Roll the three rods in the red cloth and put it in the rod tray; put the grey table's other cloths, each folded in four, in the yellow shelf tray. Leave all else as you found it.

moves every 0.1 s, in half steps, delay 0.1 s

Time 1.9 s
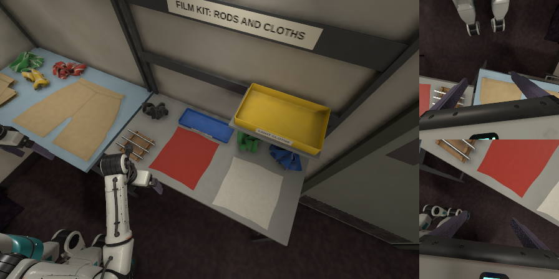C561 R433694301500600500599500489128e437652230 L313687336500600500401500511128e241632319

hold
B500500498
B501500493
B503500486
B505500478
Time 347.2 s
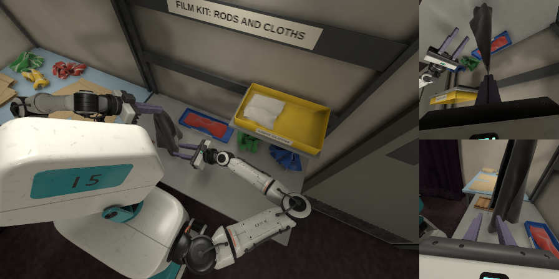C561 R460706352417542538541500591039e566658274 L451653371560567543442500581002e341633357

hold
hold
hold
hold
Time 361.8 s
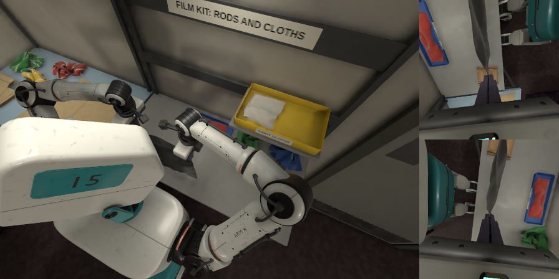C561 R479675328490599506545499589002e538598271 L422675356487599507456500410002e357618359

R504520509499500496500 L502518510
R504520511499500496500e490496510 L502520512502500498500
R507520517504500497500 L506520519504500497500
R509518523507500496500 L509520525505500497500
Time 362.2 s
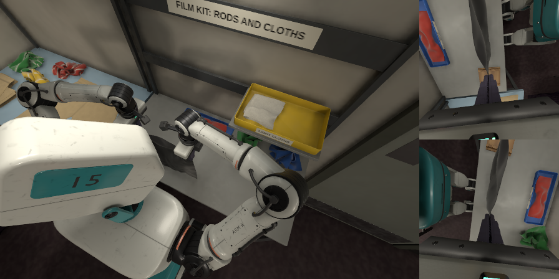C561 R480679330493600505544498590002e537598273 L423679359488599508455502411002e356620360

R512520530507500496500 L514520530507500496500
R515522536507500496500 L515520536509500494500e502504502
R516524538509500496500 L516524538509500494500
R515528536509500496500 L515528536509500496500
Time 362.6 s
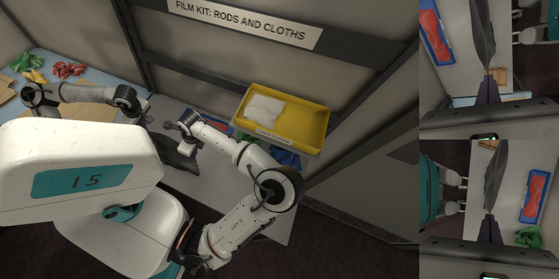C561 R483684337496599511544492589002e536599276 L426684366491599514455508411002e357622361

R515534534509500494500e491502516 L515534534509500496500
R517538535509500494500e489500516 L515536536509500494500
R515538534511500496500 L515538534509500494500
R515538534511500496500 L515538534509500496500
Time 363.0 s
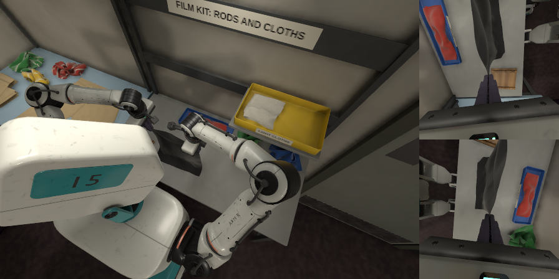C561 R487692345499599517544485589002e535600280 L429692374494598520456515412002e358625363

R514538532509500496500 L514538532509500496500
R514536530507500496500 L514536530509500494500
R514534528507500496500 L514534528509500494500
R511532526509500496500e487504515 L513532526507500496500
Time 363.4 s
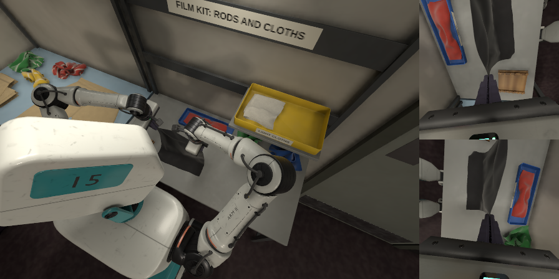C561 R490700352502597523543478588002e534603284 L432700380497596526456523413002e359628365

R511530522507500496500e487502515 L511530522505500497500
R510526520505500497500 L508528521505500497500
R508524519506500499500 L510524518505500497500
R509522515e505516513 L509522515504500497500
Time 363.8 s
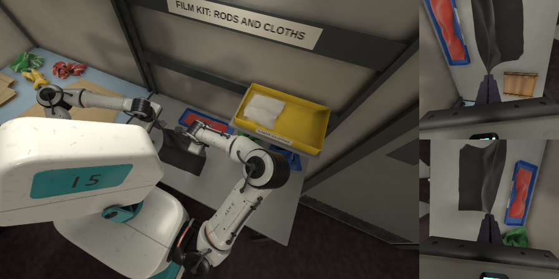C561 R492706357504596528542473586002e532604288 L435707385499595530457527414002e360631367

R506518511504500497500e509518513 L506518511504500497500
R504514509e508516511 L504514509504500499500
R504512507504500499500 L504512507
R504510507 L504510507502500498500
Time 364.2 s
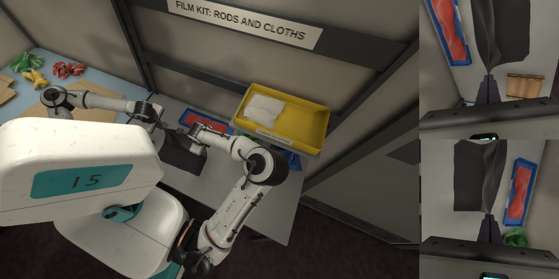C561 R493710359506595530542470586002e533608291 L436710388500594533457530415002e362633368

R503508505 L503508505
R503506504 L501506504502500500500
R502504502
hold
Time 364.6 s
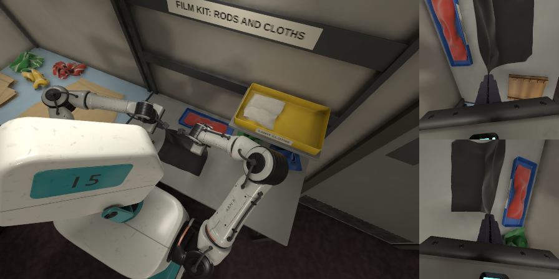C561 R494712360505595531542470585002e534609292 L436712389501594534458531415002e362634369

L500500500
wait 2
R498500498502500498500 L499502496
R497502495e504504501 L498504492
R496504491502500500500e512510500 L496504489
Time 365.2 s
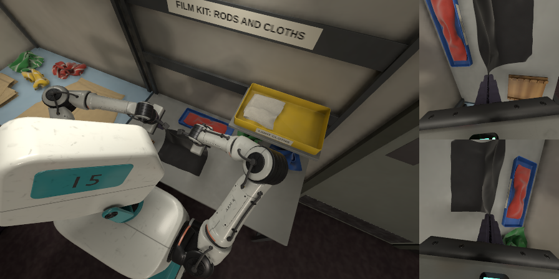C561 R494712360506595532542469585002e533609292 L436712388501594534458531415002e362634369

R498506488502500500500e512510500 L495504487502498500500
R495506487504500499500 L495506485504498497500
R493508483 L492508481
R492512479502498498500 L491512475502498500500e496498499
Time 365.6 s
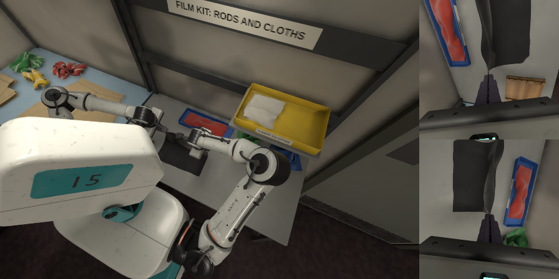C561 R493713357507594534542467585002e535610292 L435713385502594535459533415002e361635368

R493516477502496498500 L490516471504496499500e502498500
R493522475504496497500 L490520469e496502501
R491526473 L487526468502498498500
R488530472502498500500 L487532466
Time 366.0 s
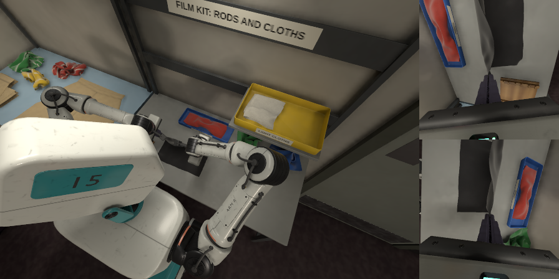C561 R491718352507593536539464585002e534609292 L433717379502593537460535415002e361635368

R490534471e507518513 L487536466500498500500
R493538473500498500500e516534517 L490536469500496500500
R493540477e512534520 L491538473
R492540481498498500500 L491540477498498500500
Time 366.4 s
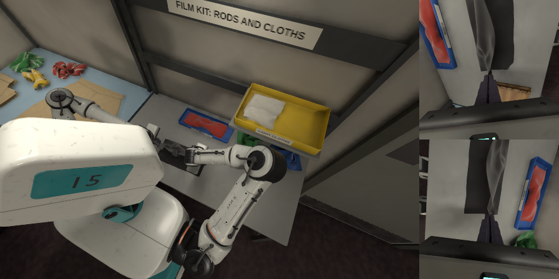C561 R489725346507593536538464585002e535613295 L430725372502593538462536414002e362638370

R495538483496498501500 L494540481
R495536487 L497536486496500501500
R498532490498500502500 L496532491
R498526492496500503500 L496526493498500502500
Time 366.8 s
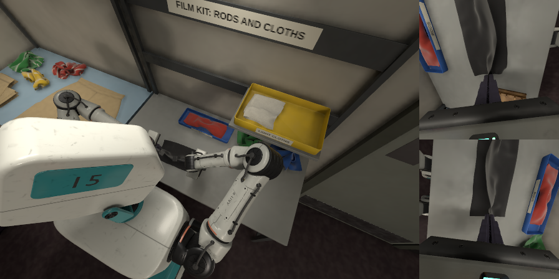C561 R488734343506594534538466586002e535619299 L429733368501593536463533413002e364643371

R499522496e510526508 L499522494498500502500
R500518498498500500500e512530508 L500518498
R500514500e513526505 L498514500498500500500
R498510500e507518505 L498512500
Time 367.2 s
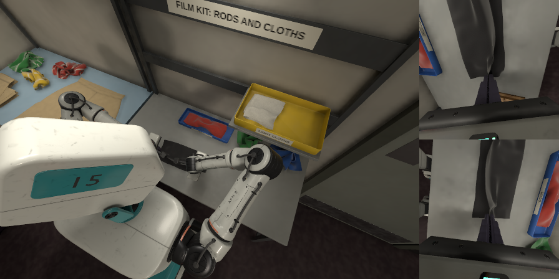C561 R488738342505594533538468587002e537624301 L429738367499594535462532413002e366646372

R500508500498500500500 L500508498498500500500
R500506500 L502504498
hold
R500500498
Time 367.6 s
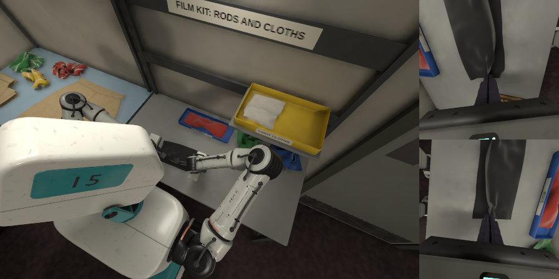C561 R488740342505595532538469587002e538627302 L429740367499594534462531413002e366647372

hold
hold
R500500500500500500510 L498500500500500500510
R500500500500500500511 L498500500498500500511
R500500498498500502500
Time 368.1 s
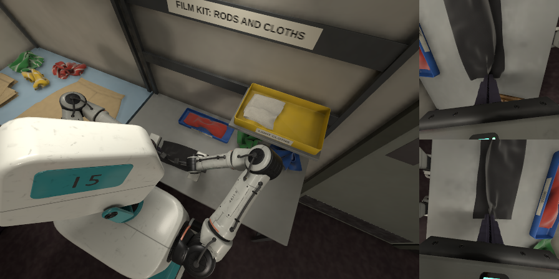C561 R488740342505595532538469587002e538627302 L429740367499594534462531413002e366647372

R500500498498498502518 L500500500500500500518
R500500498 L500502500500500500500
R497500496498500500500 L498502498498500500500
R496500493495500503500 L497502495495500503500
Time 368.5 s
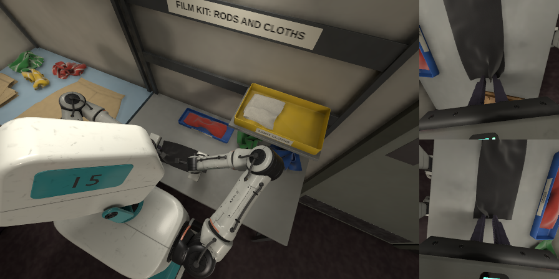C561 R488740341504595531538470588020e539627301 L429740367499594533462530413020e366647372

R496502491493500504500e513512495 L496500491491500504500
R493502485491500504500e517518495 L495500485491500504500
R492504479489500504500e513516495 L492502479491500504500e500494500
R492502479491500504500e509510496 L489502478491500504500e502494500
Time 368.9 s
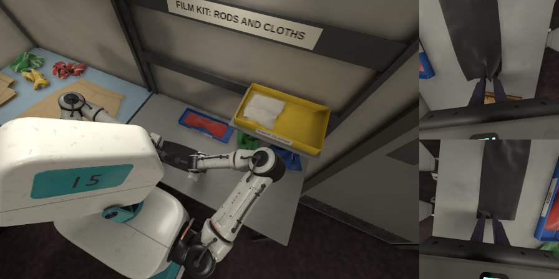C561 R486740339501597526538476589020e541629300 L428740365497596527461524411020e365646372

R492502479491500504500e506504499 L490502480491500504500
R490500482491500504500 L492502479491500504500
R491500484491500504500 L492502481491500504500
R492500481491500504500 L493500483491500504500
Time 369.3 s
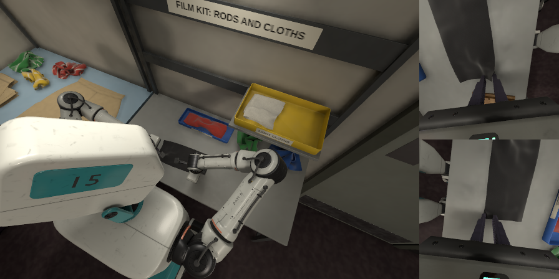C561 R485740334499598519539483591020e542630300 L426740360494598521461517410020e365645372

R493500483493500504500 L493500483491500504500
R493500483493500504500 L493500483491500504500
R495498485493500504500 L493498485493500504500
R495490487493500504500 L493488485495500503500
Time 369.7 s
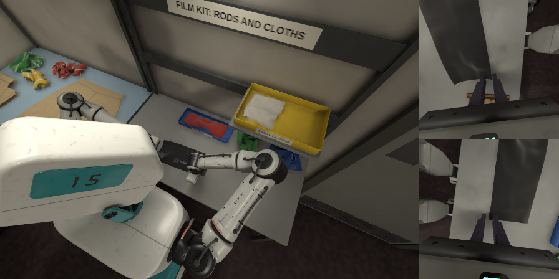C561 R483740331496599513539490591020e543631299 L424740356491599514460509409020e365646372

R493478487495500503503 L493476485495500503503
R496468489496500501500 L496466489
R498462490496500503505 L499464494496500501500
R507460493500502510500 L508468500496502499500
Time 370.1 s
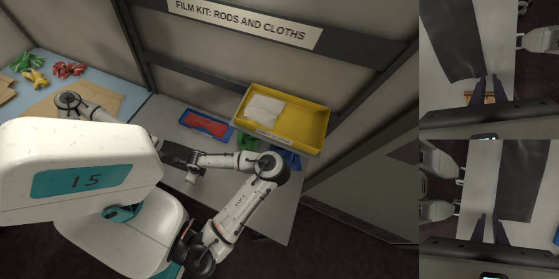C561 R482736328494599508540495592020e544629297 L423736353489599510460505408022e364643371

R519464494505504517500e550492435 L520476506497504496500
R531466490510504520500 L536480509499504494500
R540466486510504520505 L549482511499504494503
R544466485508504521500 L558486513499506494500e538486507
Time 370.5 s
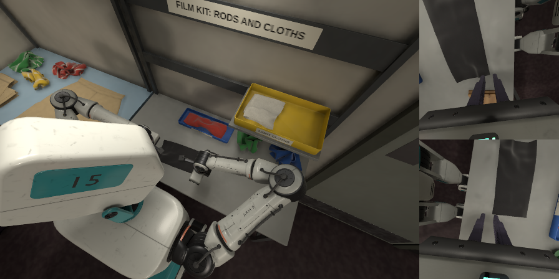C561 R485728326483598512542496591025e554627284 L427730354492599508458504409023e364641371

R544468483508502521503 L560492513499506494500
R541470482508502521500 L561496510
R541472482509500523500 L565500509497500496500
R539474480509500523500 L571500506495500497500
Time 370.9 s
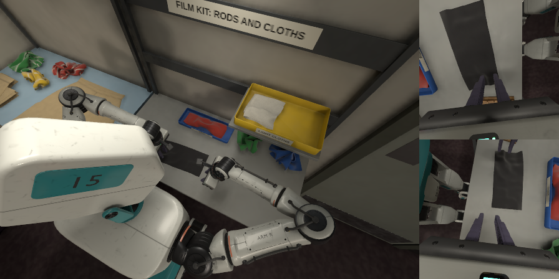C561 R495720322468593520545496589033e567635258 L440728357496600507455505411026e373639373

R541474480509500523505 L576500505497500496503
R539474480509498523500 L578500505497500496500
R537476482509498523500 L578500503497500496504
R532478486509500523500 L572500504497500496500
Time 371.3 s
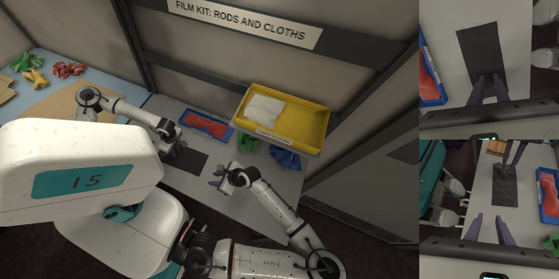C561 R504714318452584526545498589038e570647234 L456728358498600504456503410027e388641374

R526478489509500523503 L568500505497500496500
R521480492508500521500 L563502508498500498500
R519482494508500519500 L559506509496498499500
R518482498508500519500 L556508507e549510490
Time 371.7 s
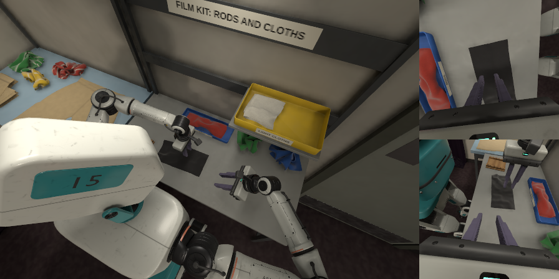C561 R510709315439572531545500589041e567655221 L471728359499600502456501410030e401643373

R516482501510500518503 L556510507498498498500e551510488
R515484501510500518500 L553512508498498498500e546514487
R513488502508500519500 L546514507498498498500e542520487
R509490502508500519500 L538514507498498500500e536514487
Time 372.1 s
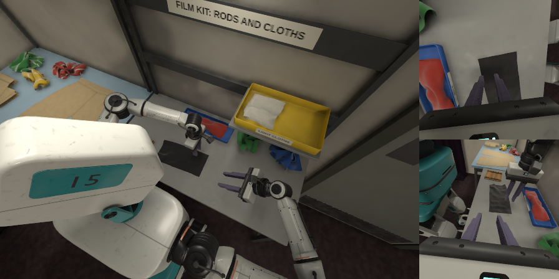C561 R513706315429561536545499589044e565657216 L484730361499600499457498410030e412646370

R505494503509500516500 L532514506498498500500
R502498502507500513500 L525514505498498498500
R500498500504500507500 L521512504498500498500
R500500500503500505500 L515514501498500500500
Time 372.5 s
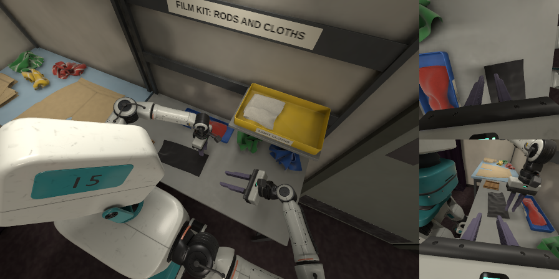C561 R515704315422549539545500589044e565658215 L491733362498600497459496409030e419650367

R500500500503500505500 L511514502
R500500500 L506508501500500500500
hold
hold
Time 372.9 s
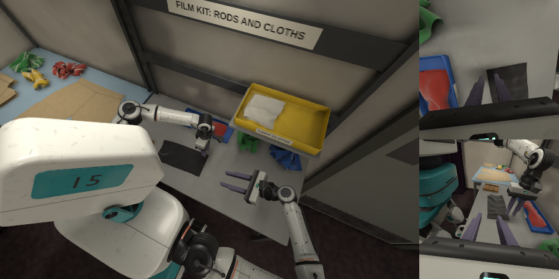C561 R515704315420545540545500589044e565658215 L493736362498600495458495409030e422652366

L500504500
L500508500
L499516496498498500500
L499522494
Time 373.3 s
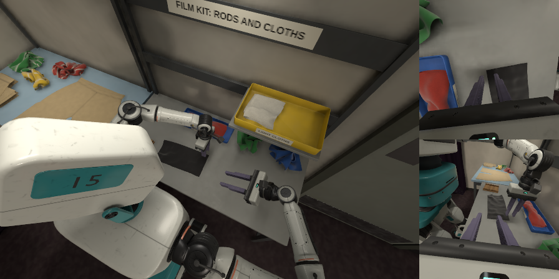C561 R515704315420546540545500589044e565658215 L493737362498600495459495409030e422652366

L499526494498498500500
L501524494498496500500
L501518496
L500512498
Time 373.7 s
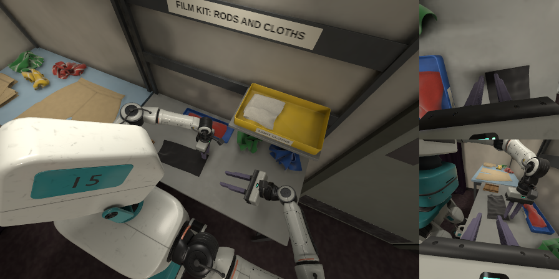C561 R515704315420546540545499590044e565658215 L493742361498600494461493408030e422656366

hold
hold
hold
L500502500
L500506500
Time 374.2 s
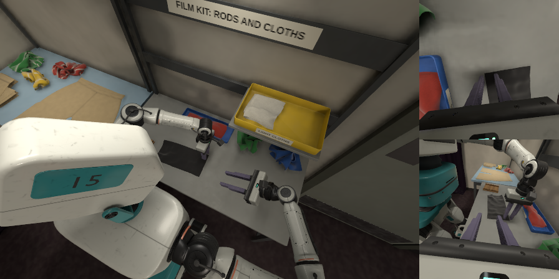C561 R515704315420546540545499590044e565658215 L493743361498600494461493408030e422656366

L500508498
L500510498
L500512498
hold
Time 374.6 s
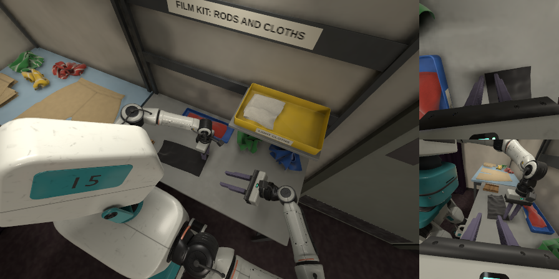C561 R515704315420546540545499590044e565658215 L493744361498600494461494408030e422657366

L500510498498500500496
L499508496498500502500
L499508494498500502491
L498508492496500503500
L496508493494500501495
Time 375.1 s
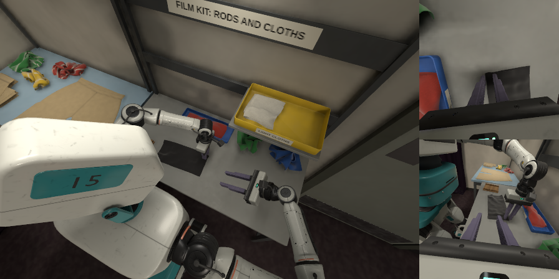C561 R515704315420546540545499589044e565658215 L493744360497600494461493408022e423657366

L496508493494500501500
L496508491495500503494
L496508489495500503500
L496508491495500503494
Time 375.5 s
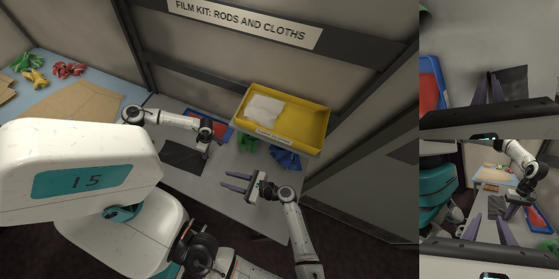C561 R515704315420546540545499590044e565658215 L493744359496599491461490408013e423657365

L496508491495502503494
L495508495496500503495
L495508493
hold
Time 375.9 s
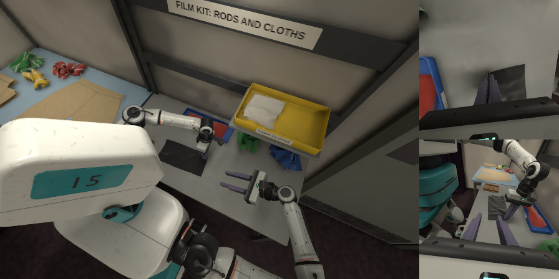C561 R515704315420546540545499589044e565658215 L493744358495599488461487409004e423658365

hold
hold
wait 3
L498504498500502500500
L495500497500502498500
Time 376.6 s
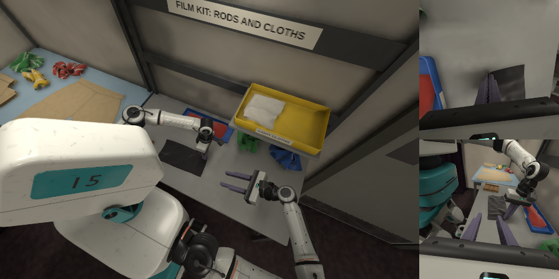C561 R515704315420546540545499589044e565658215 L492744358495599487462486409002e423658365

L493494497501500496500
L494488499
L494484499501502496500
L493480497503502495500
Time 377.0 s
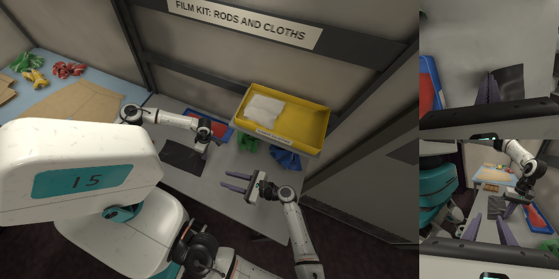C561 R515704315420546540545499590044e565658215 L491742357497599488461488409002e421657367

L491476498505502493500
L489474498503502493500
L485470499502502491500
L484466499502502491500
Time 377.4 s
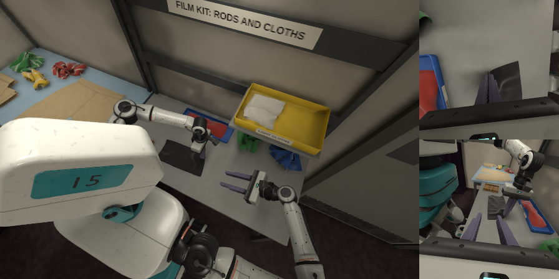C561 R515704315420546540545499590044e565658215 L489737357501600491459492409002e415653369

L479462498500500492500
L475458499498500492500
L471454500500502490500
L467452500500502490500
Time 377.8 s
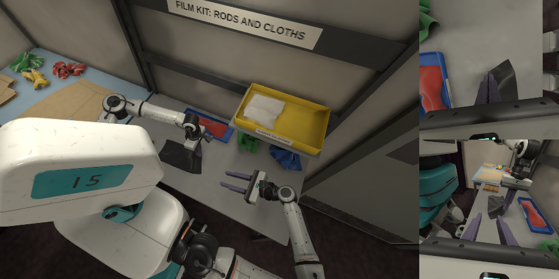C561 R515704315420546540545499590044e565658215 L485729357508599492458496409002e406648372

L466450503500502490500
L464446503498502488500
R498500502 L462444504498502488500
R496498503 L462444504500500490500
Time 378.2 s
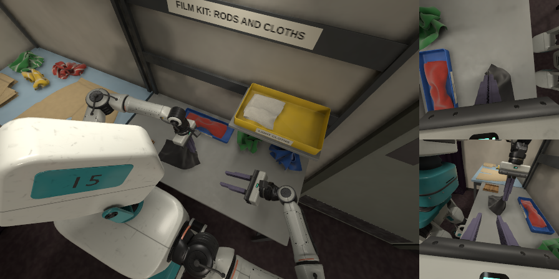C561 R515704315420545540545499590044e565658215 L477718357517598492457500410002e392643374

R495498505 L462442504500500492500e436474494
R491496508 L462442504498502492500
R488496511 L464444503498502490500
R487494515 L464446505498502490500
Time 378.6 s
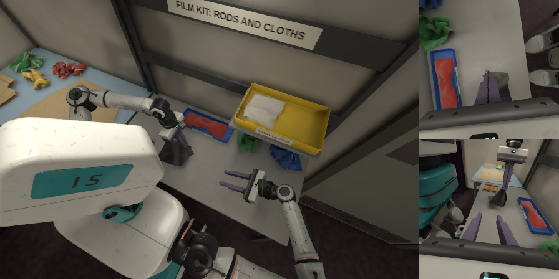C561 R513703316420546540544499590044e565658216 L469705358525596491456504410002e377639373

R481492518 L466448505498502492500
R478490523 L468450504499502494500
R476490525500500502500 L472452504499502494500
R474490525 L474456503499502494500
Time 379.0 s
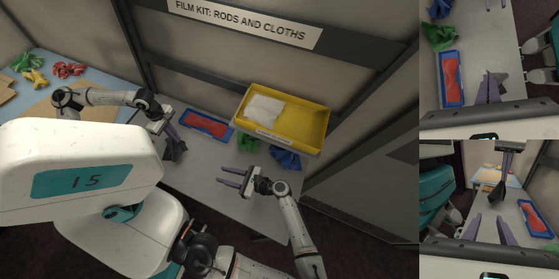C561 R510702320420546540544499590044e567656220 L461693359532594490455506411002e365637370

R474488525 L476462505497500495500
R474488525 L481466506497500495500
R476490525 L485470505
R478490523 L484472503500500498500
